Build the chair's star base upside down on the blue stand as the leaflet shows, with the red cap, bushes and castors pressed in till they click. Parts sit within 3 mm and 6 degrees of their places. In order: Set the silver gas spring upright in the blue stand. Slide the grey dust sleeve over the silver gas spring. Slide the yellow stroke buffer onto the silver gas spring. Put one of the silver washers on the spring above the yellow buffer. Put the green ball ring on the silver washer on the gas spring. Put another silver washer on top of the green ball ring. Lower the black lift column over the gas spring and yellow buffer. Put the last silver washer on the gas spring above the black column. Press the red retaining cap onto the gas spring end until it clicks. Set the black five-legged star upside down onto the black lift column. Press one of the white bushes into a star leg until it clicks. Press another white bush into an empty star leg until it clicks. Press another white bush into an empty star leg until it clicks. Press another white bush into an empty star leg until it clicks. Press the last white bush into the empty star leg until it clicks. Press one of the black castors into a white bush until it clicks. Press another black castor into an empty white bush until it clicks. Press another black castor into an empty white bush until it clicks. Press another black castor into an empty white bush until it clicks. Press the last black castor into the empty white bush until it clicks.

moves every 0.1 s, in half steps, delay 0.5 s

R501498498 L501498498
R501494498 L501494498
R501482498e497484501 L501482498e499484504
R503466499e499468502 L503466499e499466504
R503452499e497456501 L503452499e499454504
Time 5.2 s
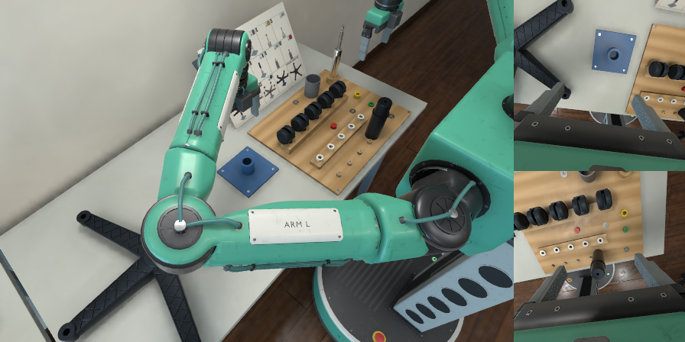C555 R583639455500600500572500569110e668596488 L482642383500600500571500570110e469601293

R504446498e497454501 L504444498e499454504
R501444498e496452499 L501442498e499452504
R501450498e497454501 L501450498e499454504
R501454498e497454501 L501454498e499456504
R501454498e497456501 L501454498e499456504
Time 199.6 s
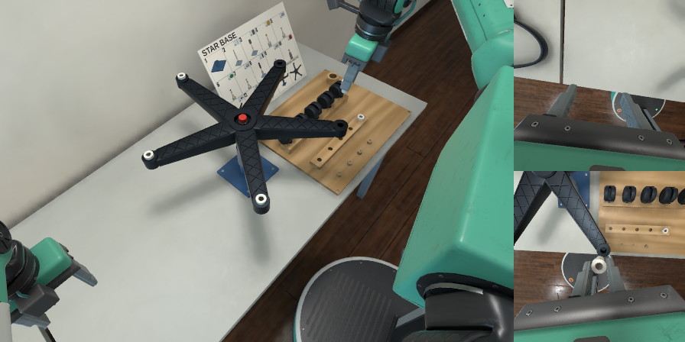C555 R548615391488599505552502585022e619579451 L419628277500600500569500572072e463584196

R506500499499500502500
R509502497
R512502496
R514502497499500502500
R514504497
R508506498
R503508499
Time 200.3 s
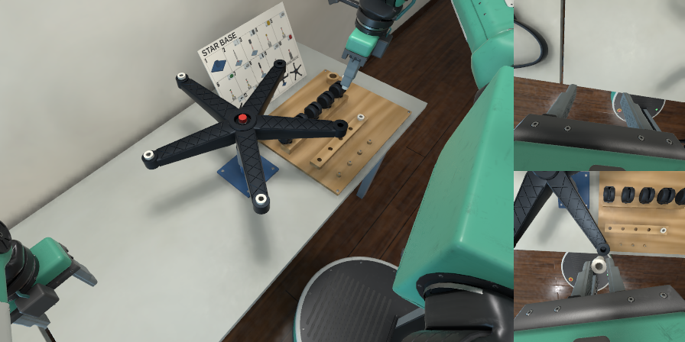C555 R548614391488599505552503585022e620579451 L418628277500600500569500572072e463584196

R503510499
R503510499
R503510499
R503512499
R503512499
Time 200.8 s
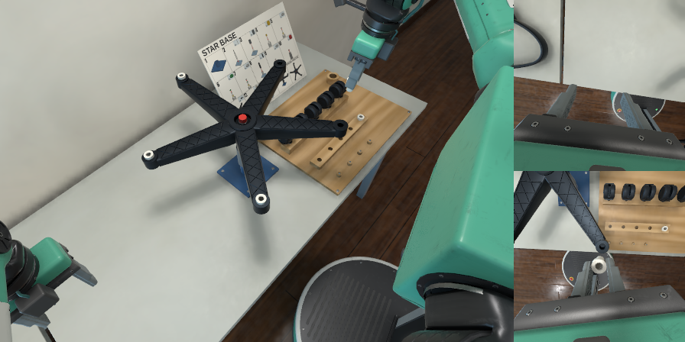C555 R550615390487599504552503585022e622580451 L419628277500600500569500572072e463584196

R503510499
R501510498
R501510498
R503510499
R503510499
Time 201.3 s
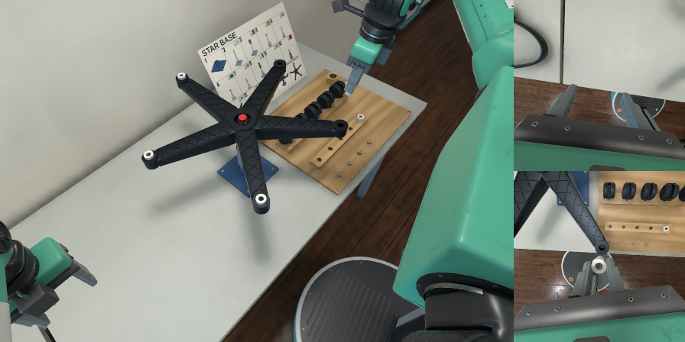C555 R550618390487599504552503585022e622581451 L418628277500600500569500572072e463584196

R503510499
R503510499
R503510499
R503512499
R503514499
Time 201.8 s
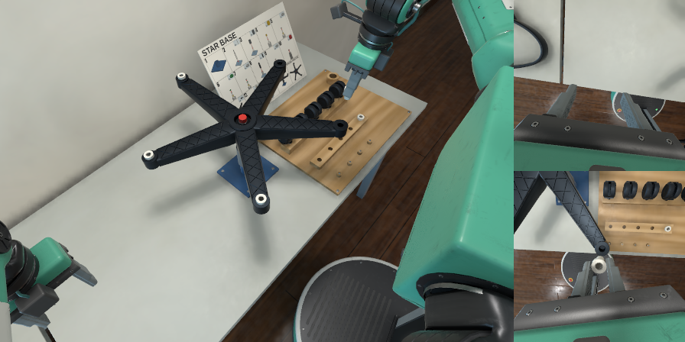C555 R550621390487599504552503585022e622583451 L418628277500600500569500572072e463584196

R501514498
R501512498
R503514499
R503514499e503498499
R503514499e504498501
